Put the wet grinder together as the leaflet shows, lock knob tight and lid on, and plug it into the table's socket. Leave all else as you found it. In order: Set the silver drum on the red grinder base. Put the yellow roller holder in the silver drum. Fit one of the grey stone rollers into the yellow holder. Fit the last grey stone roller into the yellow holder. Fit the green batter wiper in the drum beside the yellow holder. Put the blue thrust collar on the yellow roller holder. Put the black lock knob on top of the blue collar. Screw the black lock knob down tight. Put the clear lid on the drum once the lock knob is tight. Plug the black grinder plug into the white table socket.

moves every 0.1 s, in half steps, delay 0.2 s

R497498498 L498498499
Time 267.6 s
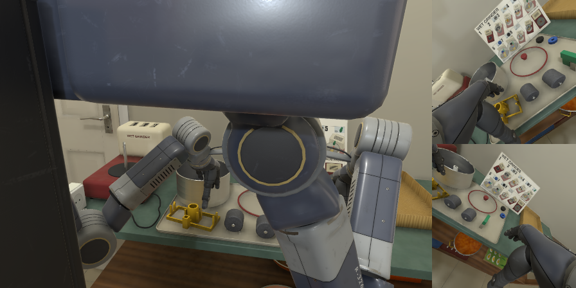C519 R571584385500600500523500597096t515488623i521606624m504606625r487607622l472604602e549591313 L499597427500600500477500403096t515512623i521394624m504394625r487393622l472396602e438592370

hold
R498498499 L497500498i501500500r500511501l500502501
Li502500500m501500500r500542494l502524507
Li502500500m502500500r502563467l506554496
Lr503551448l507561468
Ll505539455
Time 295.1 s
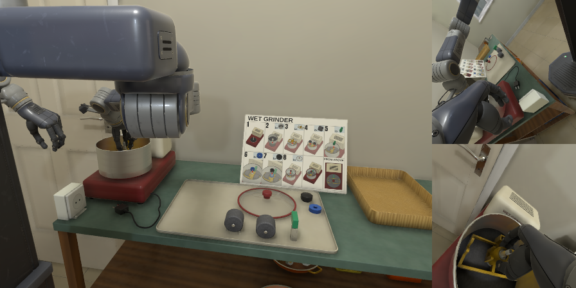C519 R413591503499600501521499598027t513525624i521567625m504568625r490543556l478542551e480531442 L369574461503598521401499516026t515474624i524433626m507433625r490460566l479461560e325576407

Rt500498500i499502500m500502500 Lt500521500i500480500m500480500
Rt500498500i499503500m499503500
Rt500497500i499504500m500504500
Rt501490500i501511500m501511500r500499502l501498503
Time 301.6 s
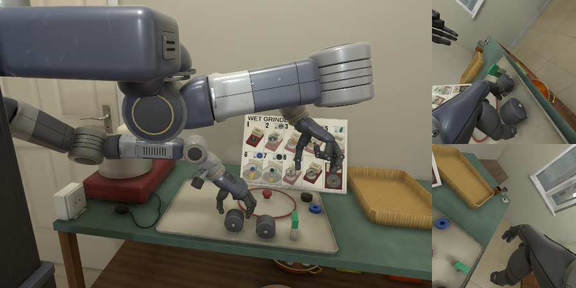C519 R570574426497598479599500484076t515502624i524592626m507592625r490541565l479539559e551508364 L517618437504598520401500517063t515491624i524413626m507415625r490460566l479461560e412565434

L498512499i500504500m500505500
L497502498t500501500i500504500m500505500
Li500505500m500499500
Lt501495500i500502500m500502500
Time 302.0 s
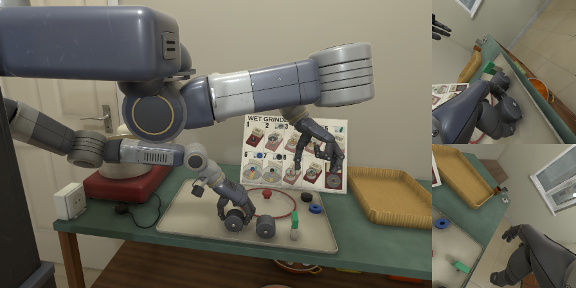C519 R570574426497598479599500484077t515501624i524592626m507593625r490541565l479539559e551508364 L517623437504598520401501517055t515488624i524418626m507419625r490460566l479461560e412566432

Lt502475497i499509499m499510498r500500498l500499498
L496492499t503459489i498517497m499519495r500500497l500500497
L497472498t504453484i498522495m499523493l501500497
R493504500 L498444499500496500500t504455485i498523495r500500497l501500497
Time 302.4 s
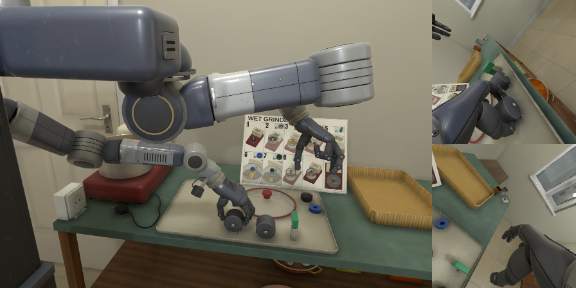C519 R570574426497598479599500484077t515501624i524592626m507593625r490541565l479539559e551508364 L517623437504598520401500517052t515487624i524419626m506420625r490460565l479461559e412567433

R483514500 L497412500501488498500t504454483i498526494m499525492r500500497e502470521
R469530502 L487392505501478498500r500500497l500500498e499466526
R454548506 L473390513501472498500r500500497l500500498e493472527
R445560508500502500500 L457402523500468500500e486480527
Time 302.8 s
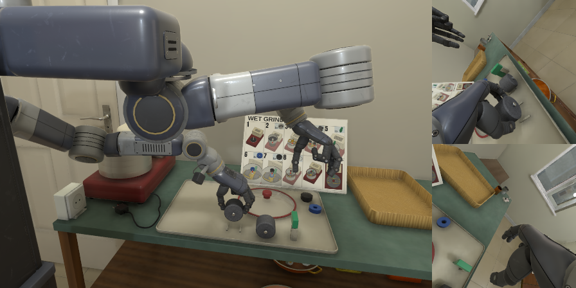C519 R567578427497598480599500484077t515501624i524592626m506593625r490541566l479539559e551510365 L516607437502598521400500508050t516485625i524420625m506421625r490460561l479461555e411562437

R441566510 L441418534500468500500t503454483m500525492r500499497l500499498e473488527
R440568511 L429434540500468500500e461494526
R439570510 L420450546500468500500e454500523
R440568509 L413460549500466500500r499499499l500499499e449506520
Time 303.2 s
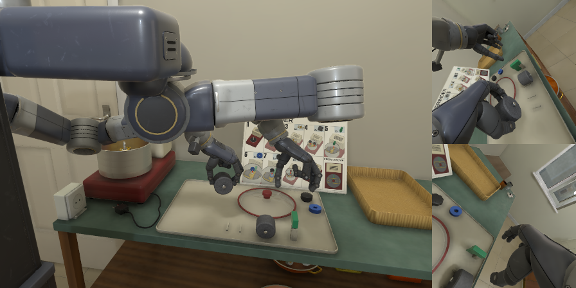C519 R555593429496598479599500483077t515501624i524592626m506593625r490541566l479539559e552519373 L504590444498598520401501484050t515485625i524420625m506421625r491459558l479460553e404560443

R445564508 L412468550499466502500e448508517
R453554508 L412470550500468503500e450506516
R465538504 L411472552502468501500r500499499l500499499e449506513
R477522501 L411472552500468500500e449506510
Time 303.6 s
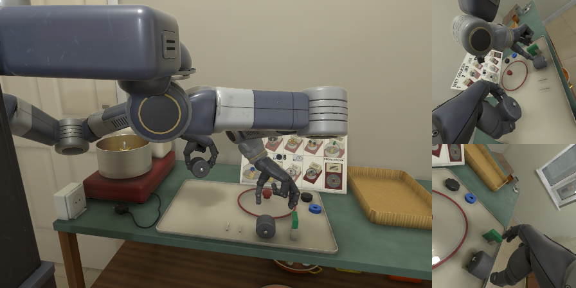C519 R545606431496598479599500483077t515501624i524592626m506593625r490541566l479539559e551527379 L487584454493598519407501462050t515485625i524420625m506421625r490459557l478459552e395562445

R488508499 L410472551499468502500e450504508
L411470549500468503500e453500508
L412470550502468501500e453498508
L414472552500468500500
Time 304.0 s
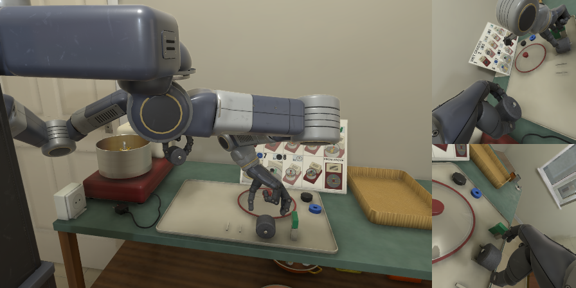C519 R541611432496598479599500483077t515501624i524592626m506593625r490541566l479539559e550532383 L467579465489598516419501441050t515485625i524420625m506421625r490458556l478458551e383564447

L411472552499466502500
R498498499 L411472552500466503500
L411470552502468501500
L412470550500468500500t502454483r500499499e458490504
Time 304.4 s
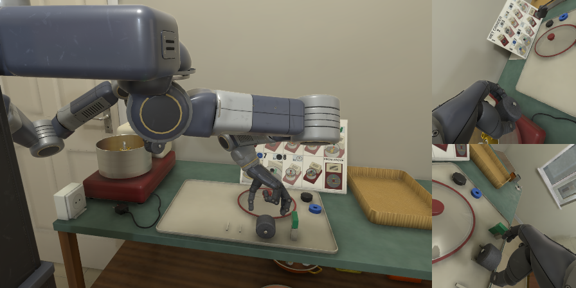C519 R541611432496598479599500483077t515501624i524592626m506593625r490541566l479539559e550531383 L446573478484598513439500421050t515485625i524420625m506421625r490458556l478458551e371564448

L412470550500468500500e459486505
L411472552500468500500e462488502
L411476552500468503500e464488502
L411484552500468503500e464492499
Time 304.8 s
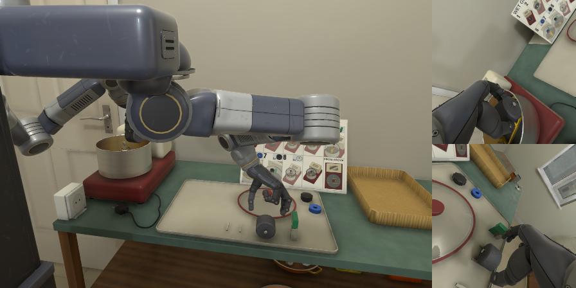C519 R541611432496598479599500483077t515501624i524592626m506593625r490541566l479539559e550531383 L426568490482598508460500408050t514485625i524420625m506420625r490457556l478458551e362562448

L413502549500468500500e464502492
L423526543500468500500e468516482
L442552533502470501500e480526476
L466564520502474501500e490530476
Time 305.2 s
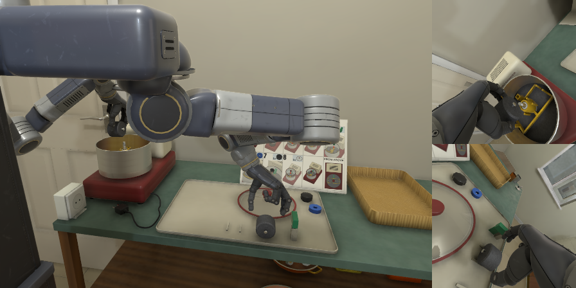C519 R541611432496598479599500483077t515501624i524592626m506593625r490541566l479539559e550532383 L407570501481598503484500401050t514485625i524420625m506420625r490457556l478458551e354563445

L485556507500480500500e498526482
L496534499500486500500e504518488
L500512497e503506495
Le502498501
